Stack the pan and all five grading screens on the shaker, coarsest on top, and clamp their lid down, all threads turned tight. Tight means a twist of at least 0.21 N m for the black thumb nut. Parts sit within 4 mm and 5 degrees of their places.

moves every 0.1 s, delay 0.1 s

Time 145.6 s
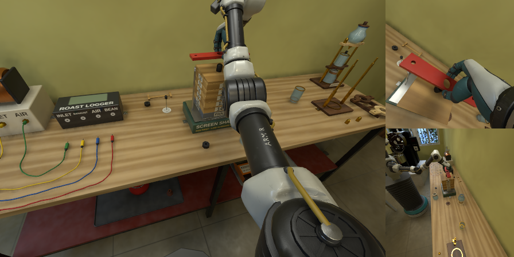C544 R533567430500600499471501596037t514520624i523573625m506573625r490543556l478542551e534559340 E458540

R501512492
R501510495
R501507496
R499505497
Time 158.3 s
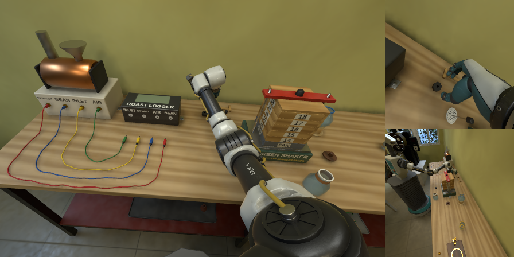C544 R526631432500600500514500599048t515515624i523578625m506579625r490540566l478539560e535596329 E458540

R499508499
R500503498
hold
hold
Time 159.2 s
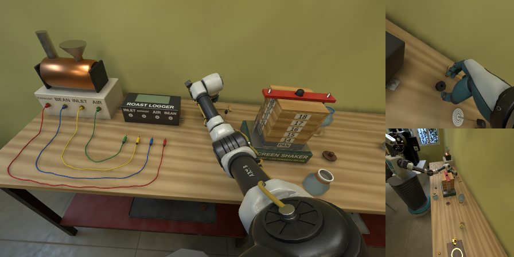C544 R526636432500600500516500599048t515515624i523578625m506579625r490540566l478539560e534597328 E458540

R500506497500492499500
R500507497500492500500
R499509497500494500500
R500511497500496500500
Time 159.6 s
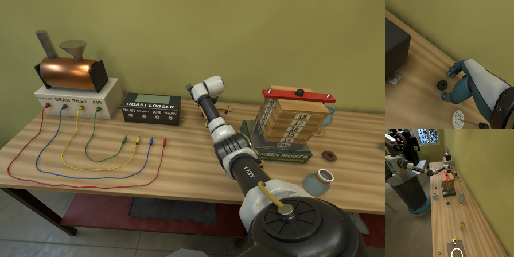C544 R525639432500600500506500600048t515515624i523578625m506579625r490540566l478539560e535598328 E458540

R499512498
R500511498
hold
R500500498
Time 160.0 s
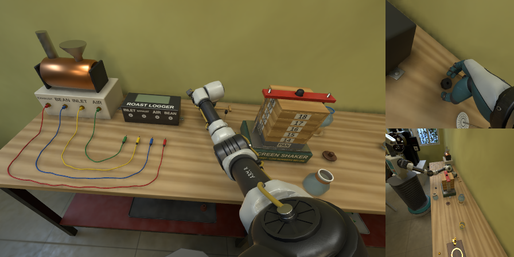C544 R525645432500600500503500600048t515515624i523578625m506579625r490540566l478539560e535599327 E458540

hold
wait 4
R500497499
hold
hold
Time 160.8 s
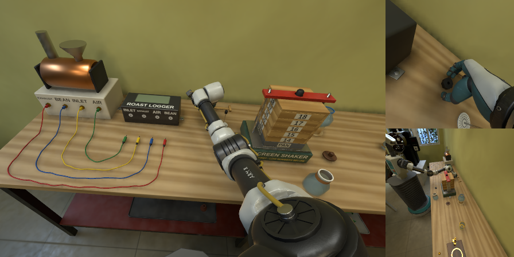C544 R525646432500600500503500600048t515515624i523578625m506579625r490540566l478539560e535599327 E458540

hold
Rt500505500i500495500m500495500
hold
Rt500505500i500495500m500495500
Rt500504500i500495500m500495500
Rt500504500i500495500m500495500
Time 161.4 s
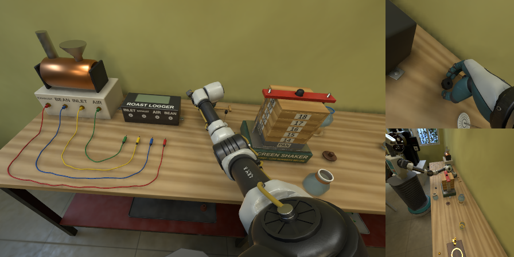C544 R525646432500600500503500600039t515519624i523573625m506574625r490540566l478539560e535599327 E458540

Rt500504500i500495500m500495500
Rt500504500i500495500m500495500
Rt500504500i500495500m500495500
Rt500504500i500495500m500495500
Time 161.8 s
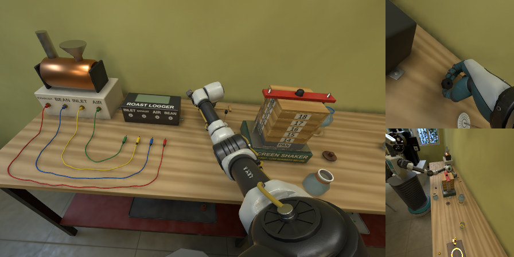C544 R525646432500600500503500600029t515524624i523567625m506568625r490540566l478539560e535599327 E458540

Rt499500500i500500499m500495500
Rt500504499i500498499m500499499l501500499
Rt501510498i499496499m500497498r500500498l501500498
Rt501513497i499495499m500497498r500500497l501500497
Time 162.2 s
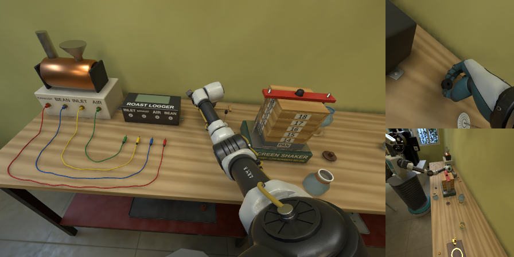C544 R525646432500600500503500600027t515523625i524566625m506564626r490540566l479539560e535599327 E458540

Rt501510498r500500497
R500494498t501510498i499494499m500496499r500500497l501500497
R500486498r500500497
R500477498r500500497l501500497
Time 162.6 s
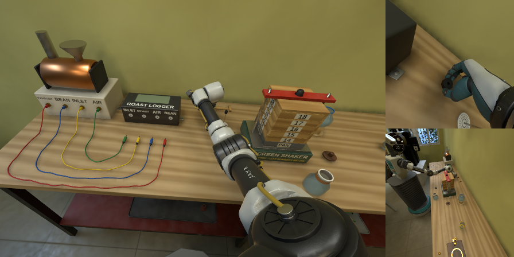C544 R525645432500600500503500600024t515526624i523565625m506565625r490540563l479539557e535599327 E458540

R498471497m500496498r500500497
R493465495r500500497l500500498
R485459492
R478456489r500501498l500501498
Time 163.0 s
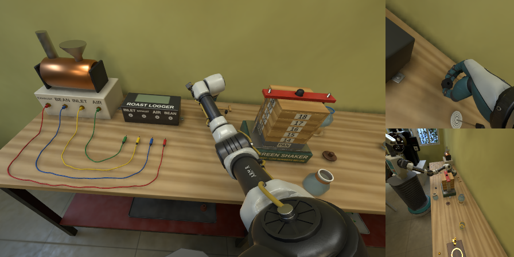C544 R524635431500600500503500600024t515525624i523565626m506564625r490540560l480539554e536598328 E458540

R473456486
R470457485t501512497m500495498r500501498l500501499
R469456485t502513497i499493498r499501499l500501499
R470456486t502515496i499492497m500494498
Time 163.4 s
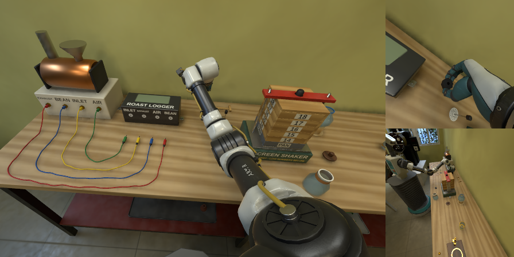C544 R513617427500600500503500600024t515525624i523565626m506564625r491540558l479540552e532597329 E458540

R471456486t501510498i500494498m500496499r499501499l500501499
R471456486r500501499
R471455486r500502499
R472454486t502510498l500501500
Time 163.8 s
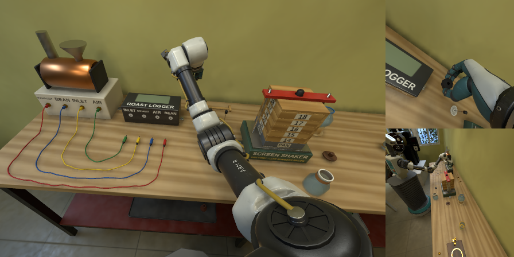C544 R501600422500600500503500600024t515526624i524565625m507565625r490541556l478541551e521592331 E458540

R472454487
R473455487
R473455487
R474455487
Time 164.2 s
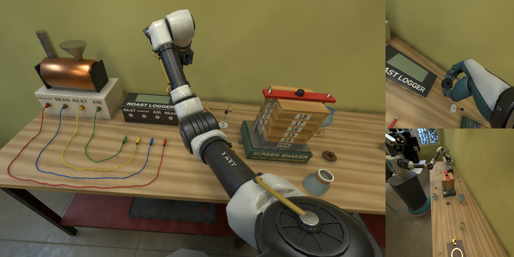C544 R489581417500600500503500600024t515526624i524565625m507564625r490543556l478542551e508581332 E458540

R474455487
R475458487
R478463489
R483471491
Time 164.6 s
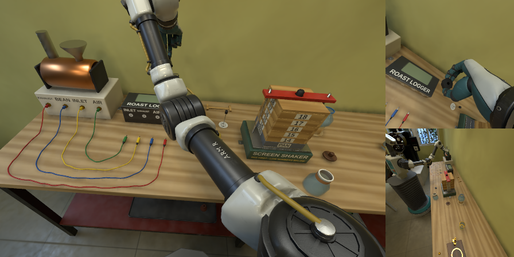C544 R479564412500600500503500600024t515526624i524565625m507564625r490543556l478542551e496568331 E458540

R489479493
R493486495
R497493497
hold
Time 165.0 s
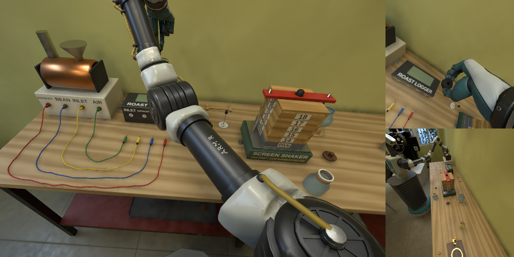C544 R473555410500600500503500600024t515526624i524565625m507564625r490543556l478542551e492559329 E458540

hold
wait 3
R500499498
hold
hold
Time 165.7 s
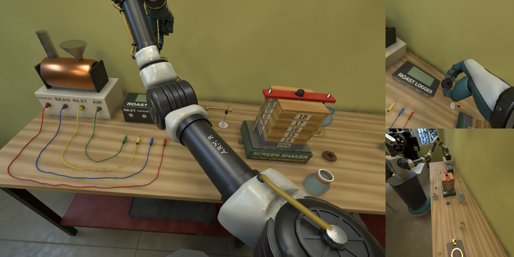C544 R473554410500600500503500600024t515526624i524565625m507564625r490543556l478542551e492559329 E458540

hold
B497499496
B489495486
B477491471
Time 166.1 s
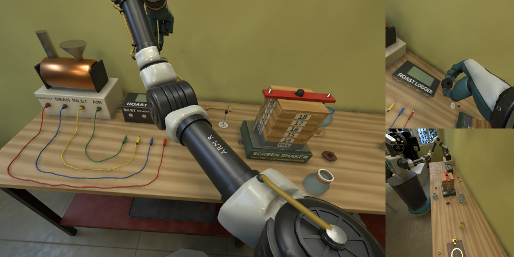C544 R473555409500600500503500600024t515526624i524565625m507564625r490543556l478542551e492559329 E458540

B466487456
B457484445
B451481439
B450481437
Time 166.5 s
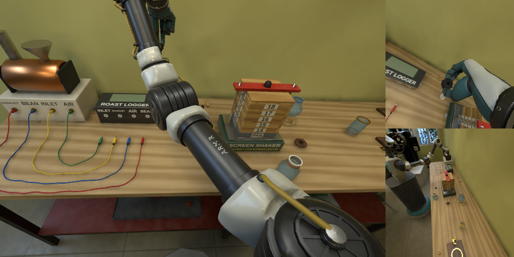C544 R475554409500600500503500600024t515526624i524565625m507564625r490543556l478542551e493560329 E458540

B451482438
B457484445
B466487457
Rt503510498i498494499 B477491470
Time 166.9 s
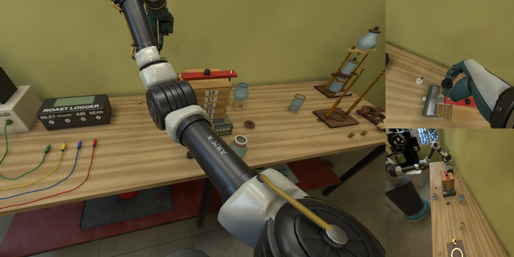C544 R473554409500600500503500600024t515526624i524565625m507564625r490543556l478542551e490559329 E458540

B489496485
hold
hold
hold
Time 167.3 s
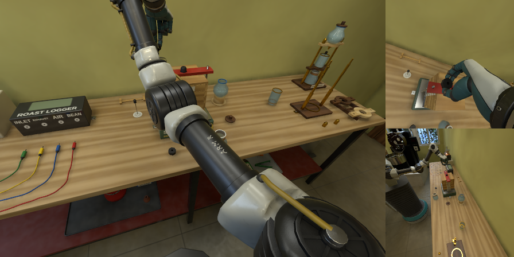C544 R472554410500600500503500600024t517525624i523565626m507564625r490543556l478542551e490559330 E458540

hold
Rt500510498m499497499
hold
hold
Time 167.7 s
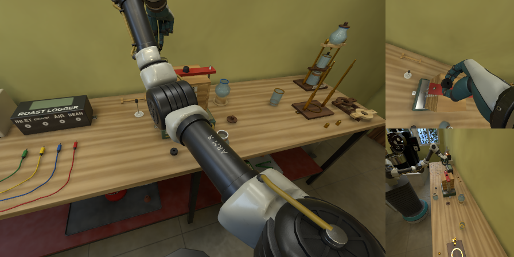C544 R473555409500600500503500600024t517525624i523566626m506564625r490543556l478542551e492559329 E458540

hold
hold
hold
R500502497500497500500
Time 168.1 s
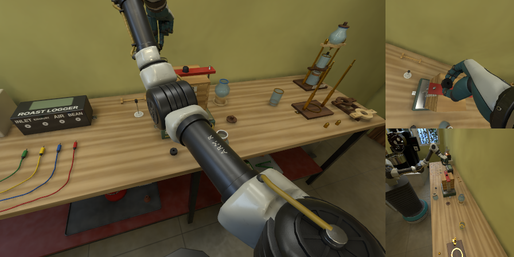C544 R473555410500600500503500600024t516526624i523566626m506564625r490543556l478542551e492559329 E458540

R500507497500494500500
R499514498500492500500
R498517498500491500500
R499517498500493500500
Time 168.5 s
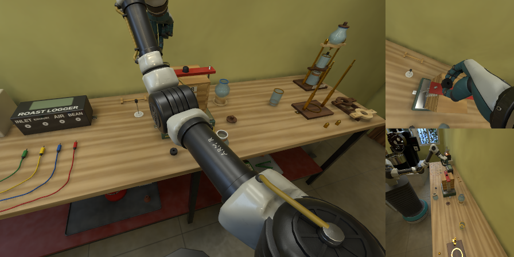C544 R473558409500600500496500600024t516526624i523566626m506564625r490543556l478542551e493563330 E458540

R500513498t500510498m501497499
R500508498500499501500
R499503498
R500500498
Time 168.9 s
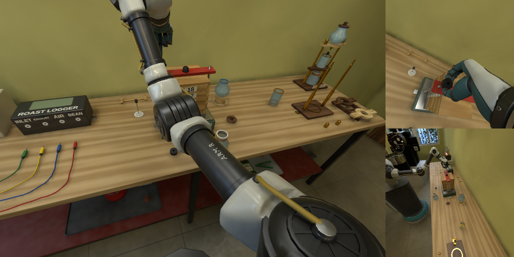C544 R472565409500600500489500599024t515526624i523565626m506564625r490543556l478542551e495569330 E458540

hold
hold
R500498499
hold
hold
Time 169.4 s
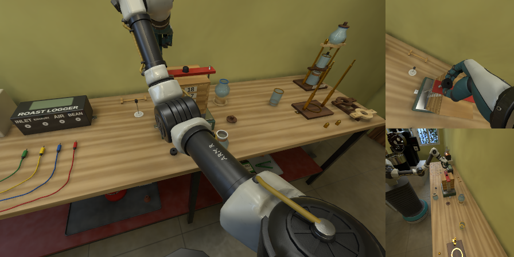C544 R472565409499600500489500599024t515526624i523565626m507564625r490543556l478542551e495570330 E458540

hold
R501504499501499499500
R502510500
R501513499
R501511499
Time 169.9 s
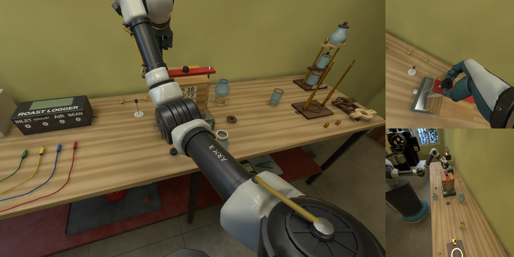C544 R473568410500600500488500599024t515526624i523565626m507564625r490543556l478542551e496572330 E458540

R500508498
R500505498
R499503498
R500503498
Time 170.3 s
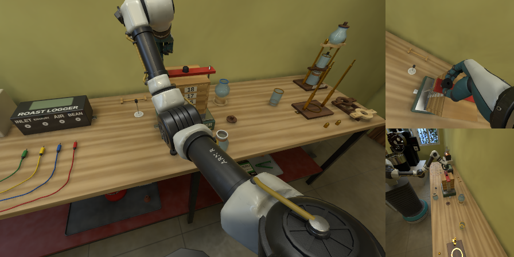C544 R473572410500600500488500599024t515526624i523565626m507564625r490543556l478542551e497575329 E458540

R500503498
R500504498
R499506498t502512497i500493498m499496499
R499507499t502514496i499492497
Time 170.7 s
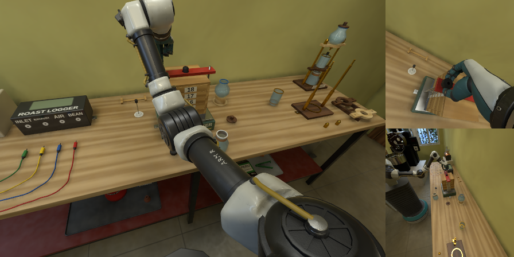C544 R473573410500600501489499599024t515526624i523565626m507564625r490543556l478542551e497577329 E458540

Rm500495498
hold
hold
R499501498m500496499
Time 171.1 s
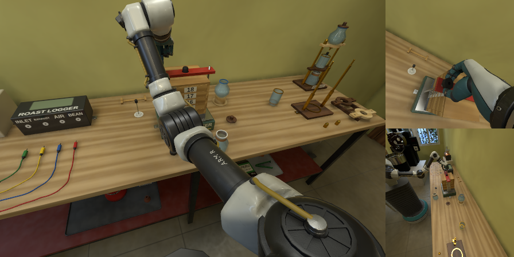C544 R473574410500600501489499599023t514526624i523565625m506564625r490543556l478542551e497577329 E458540

R499497498
R498497499
R498498500
R499497499t502509498i500494499m500498499
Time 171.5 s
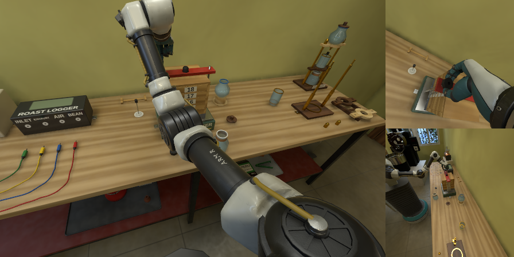C544 R473574410500600500488500599023t515526624i523565625m506564625r490543556l478542551e497576329 E458540

R499497498t502511498m500497499
R498497497t503513497i499493498
Rt502510498i499494498m500497499
R500497497
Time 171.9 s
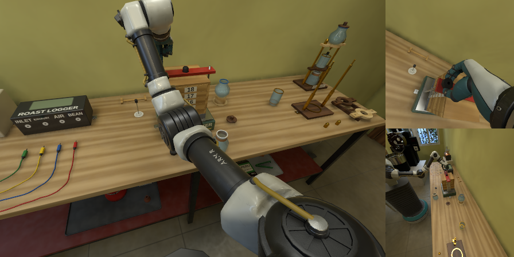C544 R472573410500600500488500599024t515526624i524565625m506564625r490543556l478542551e496576329 E458540

R501497496t503511498i499493498
R501498496t502510498
R502499497
R503499499
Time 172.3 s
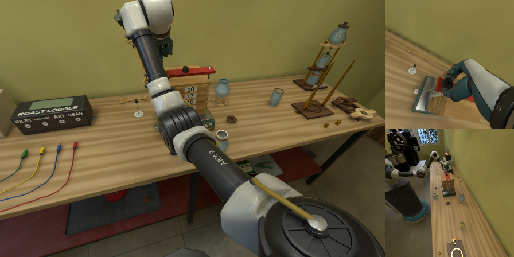C544 R473573409500600501488499599024t515526624i524565625m506564625r490543556l478542551e497577329 E458540

hold
R501498500
R500498501
hold
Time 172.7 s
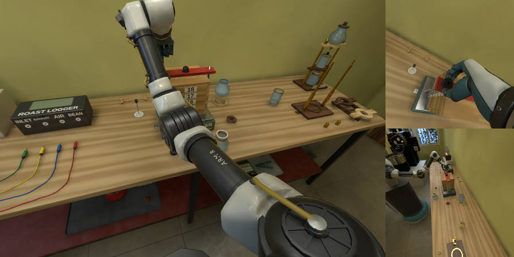C544 R473573410500600500488500599024t515526624i524565625m506564625r490543556l478542551e497577329 E458540

R499498500
R498498500
R498498499
R499499497
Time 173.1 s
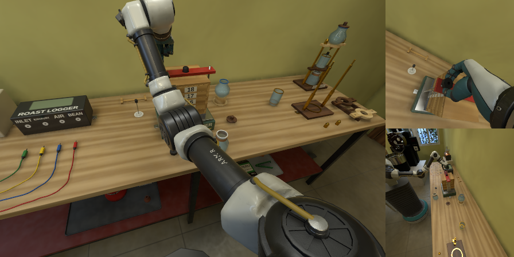C544 R473573410500600500488500599024t515526624i524565625m506564625r490543556l478542551e497576329 E458540

R500500496
R500502497
R500502498
R500501498
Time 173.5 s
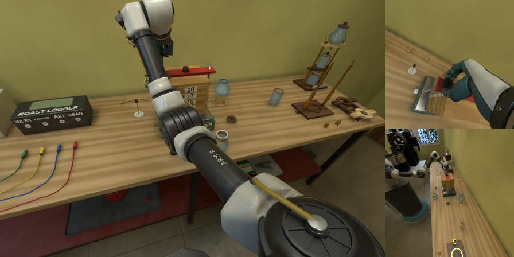C544 R473574410500600500488500599024t515526624i524565625m506564625r490543556l478542551e497577329 E458540

R500501498
hold
hold
hold
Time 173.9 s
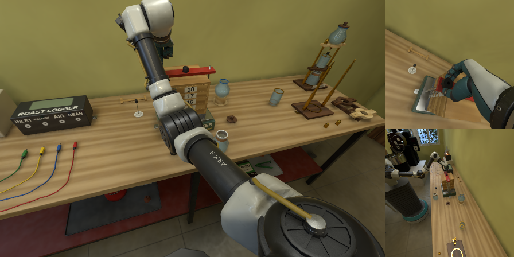C544 R473575410500600500488500599024t515526624i524565625m506564625r490543556l478542551e497578328 E458540

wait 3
R501497499
hold
hold
R500497498t502511498
Rt502513497i498492498m500496498
Rt501506499i499496499m500498499
Rt500499500i501500500m500500501
Rt500498500i500502500m500502500
Rt500496500i500504500m500504500
Rt500490500i500511500m500514500r500499502l500499501
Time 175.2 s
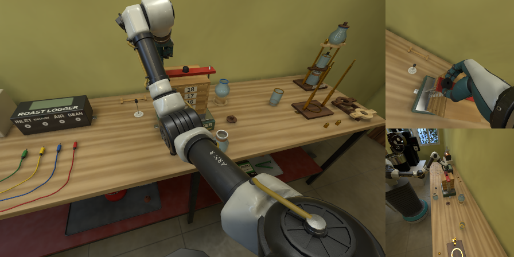C544 R473575410500600500488500599027t516524624i524567625m506565625r490543556l478542551e497578328 E458540

Rt500490500i500511500m500513500r500498504l501498505
Rt499493500r500499503l500499503
Rr500499506l501498505
Rl500499504
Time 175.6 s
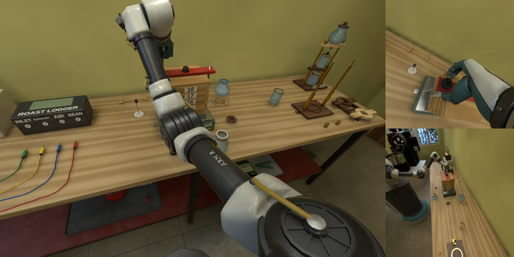C544 R473575410500600500488500599049t515515624i524578625m507578625r490541560l478541554e497578329 E458540

Rr500499505
R499498504t500501500r500500502
R496497514r500500502l501500501
R493497517l501500501
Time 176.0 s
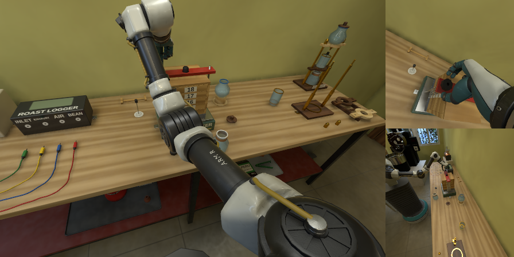C544 R472575412500600500488500599049t515514624i524579625m507579625r490540565l478539558e497577329 E458540

R490498511
R488498507t502508500
R490498508t503513500
R495498510t503517500
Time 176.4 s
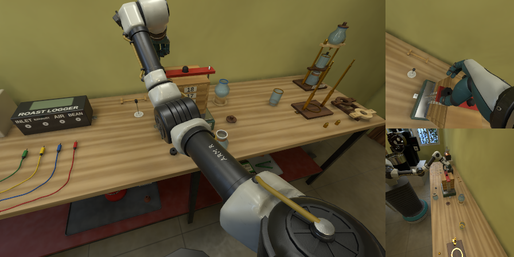C544 R469575416500600500488500599060t513503624i524579625m507579625r490541566l479539559e494570330 E458540

R501498511t500518499
R507498510t497516499
R512497507t496510499
R515497503t494505499
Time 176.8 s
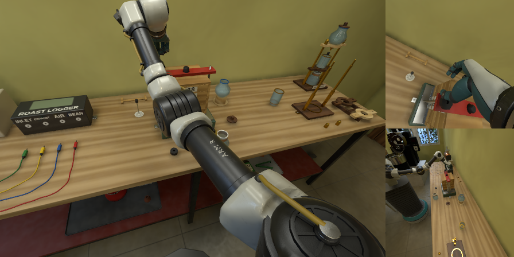C544 R469575421500600500488500599042t520521624i524579625m507579625r490541566l479539559e495565330 E458540

R515497498t494500500
R511498494t498494501
R508499490t499490501
R504498488t501489501
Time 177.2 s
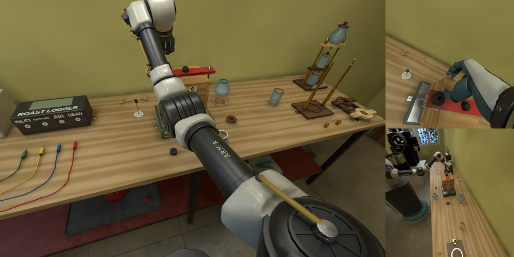C544 R473575421500600500489500599039t514524623i524579625m507579625r490541566l479539559e497567331 E458540

R500499486t501487501
R494499486t503486501
R488499487t505486501
R484498492t508489501
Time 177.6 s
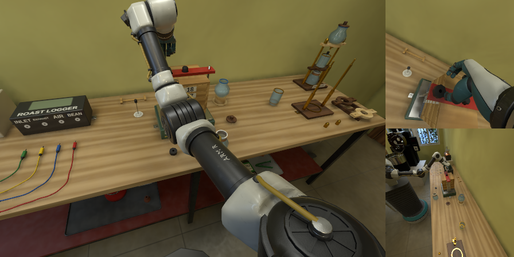C544 R474575416500600501488500599048t508516624i524579625m507579625r490541566l479539559e498572330 E458540

R483498497t511495501
R485498502t512502501
R489498507t509508501
R495499510t505511500
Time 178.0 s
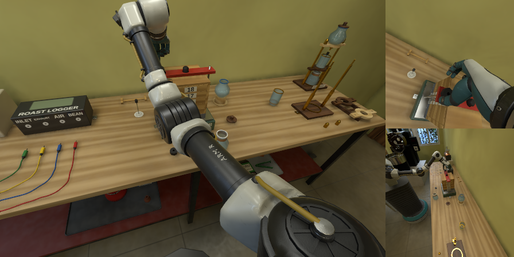C544 R469575417500600500488500599061t518503624i524579625m507579625r490541566l479539559e495571330 E458540

R501498510t501510500
R506498508t498510500
R510497505t496507500
R513498502t494505500
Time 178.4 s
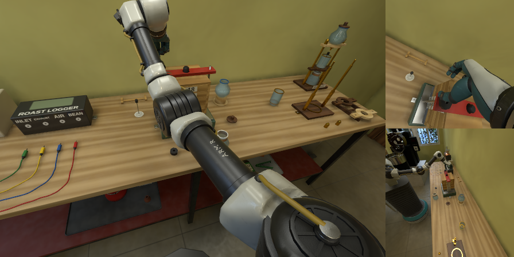C544 R469575421500600500488500599049t524515625i524579625m507579625r490541566l479539559e495565330 E458540

R515498499t492502500
R515499495t490498500
R512499490t488494500
R506500487t490490500
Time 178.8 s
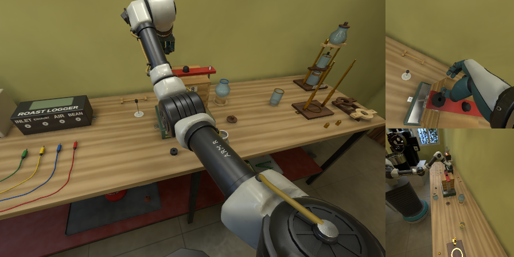C544 R474575421500600501489499599038t518525624i524579625m507579625r490541566l479539559e498567331 E458540

R500500485t493488500
R494499486t498487500
R489499488t501488501
R486499492t505490501
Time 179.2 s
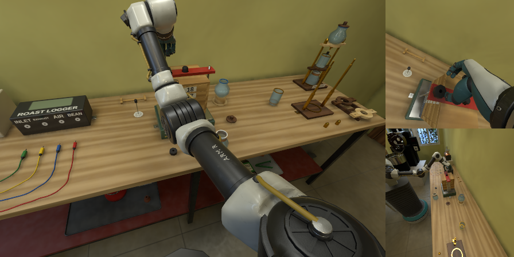C544 R474575416500600501489499599048t506516623i524579625m507579625r490541566l479539559e498572330 E458540

R484498496t509495501
R484498501t512500501
R487498506t514506502
R492499510t513512501
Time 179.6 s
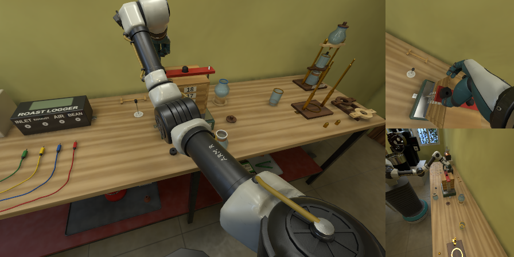C544 R469575416501600500488500599063t510501624i524579625m507579625r490541566l479539559e495571330 E458540

R499499511t507516500
R506499510t502516500
R511497507t498513500
R514497503t496508500
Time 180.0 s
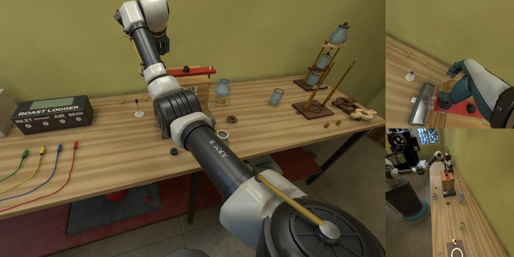C544 R469575421500600500488500599048t523516624i524579625m507579625r490541566l479539559e495565330 E458540

R514497498t494503500
R512498493t492499500
R510499490t491495500
R506499487t491492500
